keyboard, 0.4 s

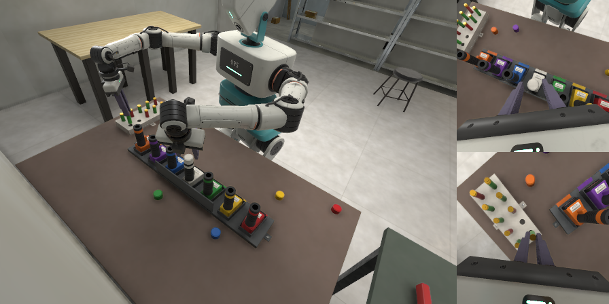R -408 633 860, 14 99 1, 12 0 -99, 16. L -87 554 539, 5 91 42, 99 0 -12, 50. Base. Camera 747, 7 70 71, 100 -9 0

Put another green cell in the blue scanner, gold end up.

R> d45 r74 s46 e13 x16 L> a5 s60 k4 q3
